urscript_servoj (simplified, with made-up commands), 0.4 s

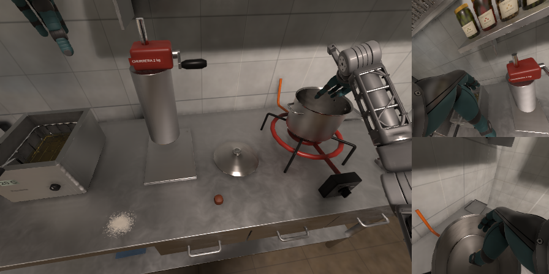R joints 64 58 -23 63 24 -93 80, 599 -709 292, 39 4 -92, -6 -100 -7, 61, tips 15 8 125, 23 85 125, 6 85 125, -10 40 66. L joints 130 7 -93 43 91 -89 48, 646 56 568, 6 -9 -99, -98 -17 -5, 96, tips 15 12 123, 21 -106 124, 4 -106 125, -13 -107 122. Torso joints 389. Base. Camera 235 -33 657, 65 -29 -70, -41 -91 0
right: servoj([1.1238, 1.0089, -0.3962, 1.1026, 0.4190, -1.6224, 1.3907])
right: rq_move(92)
right: set_thumb([0.015, 0.008, 0.125])
right: set_index([0.023, 0.085, 0.125])
right: set_middle([0.006, 0.085, 0.125])
right: set_ring([-0.010, 0.040, 0.066])
left: servoj([2.2719, 0.1154, -1.6312, 0.7536, 1.5924, -1.5484, 0.8327])
left: rq_move(0)
left: set_thumb([0.015, 0.012, 0.123])
left: set_index([0.021, -0.106, 0.124])
left: set_middle([0.004, -0.106, 0.125])
left: set_ring([-0.013, -0.107, 0.122])
set_torso([0.389])
set_base([0.000, 0.000, 0.0000])

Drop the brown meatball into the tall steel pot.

right: servoj([1.1132, 1.0219, -0.3866, 1.3516, 0.4810, -1.7780, 1.4530])
right: rq_move(91)
right: set_ring([-0.010, 0.040, 0.065])
left: servoj([2.2726, 0.1137, -1.6310, 0.7497, 1.5927, -1.5495, 0.8304])
set_base([0.000, 0.000, -0.0001])
